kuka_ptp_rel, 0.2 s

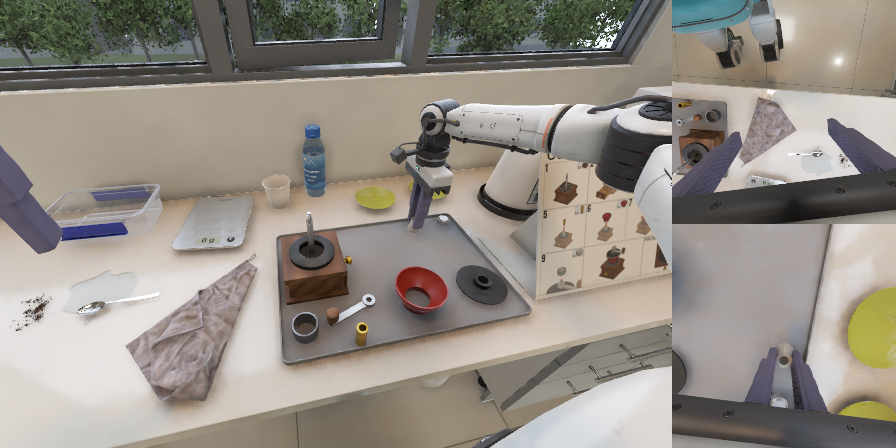R joints 101 51 -114 63 -77 79 -68, 551 -442 35, 0 0 -100, 98 -22 0, 21. L joints 139 38 -102 96 130 -105 59, 380 179 331, 0 0 -100, 0 100 0, 128. Torso joints 288. Base. Camera 148 -35 467, 70 -31 -64, -41 -91 0

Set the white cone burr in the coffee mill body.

R: PTP_REL {A1 1.38, A2 0.18, A3 0.30, A4 0.98, A5 -0.13, A6 1.38, A7 0.83}
R: GRIP(0.4)
L: PTP_REL {A1 0.04, A2 0.10, A3 0.01, A4 0.10, A5 0.01, A6 0.01, A7 0.02}
